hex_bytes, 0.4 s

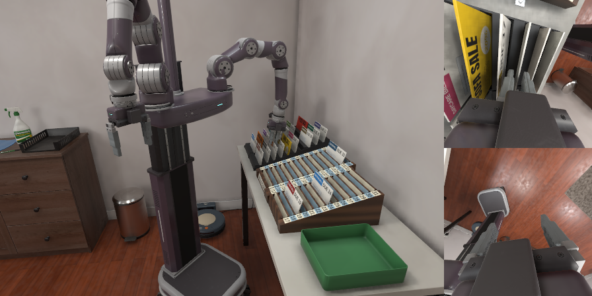R -279 277 749, 0 100 0, -64 0 -77, 94. L 263 547 1438, -18 98 -2, -98 -19 -6, 20. Base. Camera 671, -2 37 93, 100 5 0

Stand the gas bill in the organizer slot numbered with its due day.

8017FC7FF80080080000080580586B800800800C9C800800800
